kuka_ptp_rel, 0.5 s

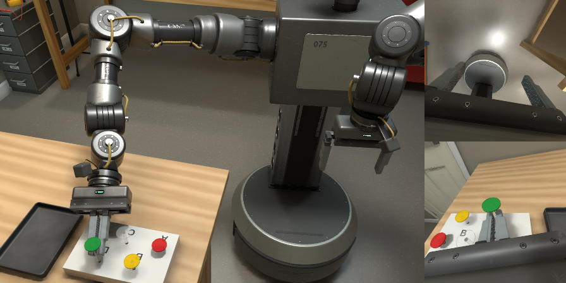R joints -56 114 26 94 7 -11 -73, 681 -524 56, 91 11 -39, 12 -99 0, 5. L joints 138 -7 -124 100 -42 41 -161, 457 -16 107, 0 0 -100, 0 -100 0, 110. Torso joints 532. Camera 1034 -267 654, -75 -7 -65, -9 100 0

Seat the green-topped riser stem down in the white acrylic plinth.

R: PTP_REL {A1 -1.78, A2 0.64, A3 -0.98, A4 -0.33, A5 2.62, A6 -0.64, A7 -0.02}
R: GRIP(0.0)
L: PTP_REL {A1 -0.10, A2 -0.01, A3 -0.01, A4 0.12, A5 0.03, A6 -0.20, A7 0.08}
SET_torso({t1 1.3})
